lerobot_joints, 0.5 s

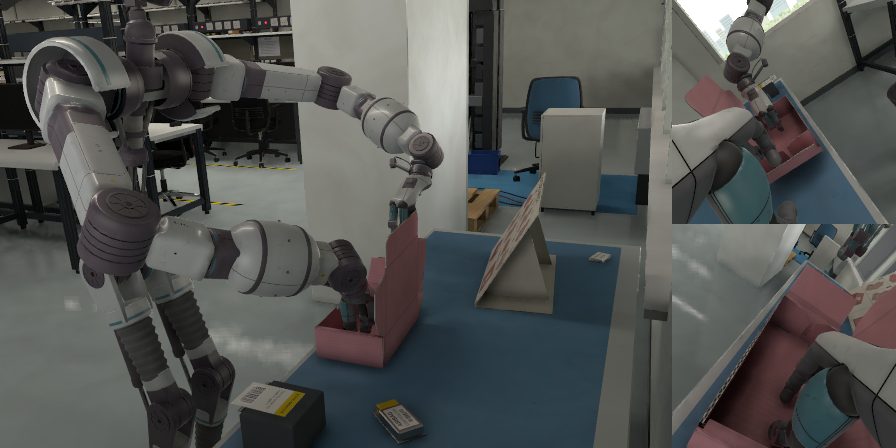R joints 72 36 -92 89 91 -43 -46, 603 -27 25, 0 -3 -100, 2 100 -3, 13, tips 21 35 154, 23 82 155, 9 54 93. L joints 80 66 -92 94 127 -55 -83, 584 316 160, -1 -12 -99, 0 99 -12, 31, tips 24 -23 135, 24 -94 138, 8 -54 93. Torso joints 548. Base. Camera 1150 -1190 714, -43 85 -30, 90 44 -6
{"right_j1.pos": 72.1, "right_j2.pos": 36.3, "right_j3.pos": -92.2, "right_j4.pos": 89.4, "right_j5.pos": 91.0, "right_j6.pos": -42.7, "right_j7.pos": -45.8, "right_grip.pos": 11, "right_thumb_x.pos": 21.4, "right_thumb_y.pos": 35.1, "right_thumb_z.pos": 153.6, "right_index_x.pos": 22.9, "right_index_y.pos": 81.9, "right_index_z.pos": 154.8, "right_middle_x.pos": 8.5, "right_middle_y.pos": 54.1, "right_middle_z.pos": 92.9, "left_j1.pos": 80.5, "left_j2.pos": 65.6, "left_j3.pos": -91.9, "left_j4.pos": 93.6, "left_j5.pos": 126.6, "left_j6.pos": -55.4, "left_j7.pos": -82.7, "left_grip.pos": 26, "left_thumb_x.pos": 24.3, "left_thumb_y.pos": -22.9, "left_thumb_z.pos": 134.9, "left_index_x.pos": 24.3, "left_index_y.pos": -93.9, "left_index_z.pos": 137.7, "left_middle_x.pos": 8.3, "left_middle_y.pos": -54.2, "left_middle_z.pos": 92.9, "t1.pos": 547.7, "forward.pos": 0.0, "left.pos": 0.0, "turn_left.pos": 0.0}

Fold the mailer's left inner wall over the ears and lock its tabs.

{"right_j1.pos": 72.1, "right_j2.pos": 35.8, "right_j3.pos": -92.8, "right_j4.pos": 88.7, "right_j5.pos": 90.0, "right_j6.pos": -42.7, "right_j7.pos": -45.2, "right_grip.pos": 16, "right_thumb_x.pos": 20.9, "right_thumb_y.pos": 35.7, "right_thumb_z.pos": 153.1, "right_index_x.pos": 20.9, "right_index_y.pos": 95.0, "right_index_z.pos": 156.8, "right_middle_x.pos": 8.4, "right_middle_y.pos": 54.6, "right_middle_z.pos": 93.4, "left_j1.pos": 80.6, "left_j2.pos": 65.5, "left_j3.pos": -91.9, "left_j4.pos": 93.4, "left_j5.pos": 126.6, "left_j6.pos": -55.5, "left_j7.pos": -82.7, "left_grip.pos": 69, "left_thumb_x.pos": 22.7, "left_thumb_y.pos": 12.6, "left_thumb_z.pos": 152.1, "left_index_x.pos": 21.5, "left_index_y.pos": -128.1, "left_index_z.pos": 153.1, "left_middle_x.pos": 8.0, "left_middle_y.pos": -54.1, "left_middle_z.pos": 92.1, "t1.pos": 546.9, "forward.pos": 0.0, "left.pos": 0.0, "turn_left.pos": 0.0}
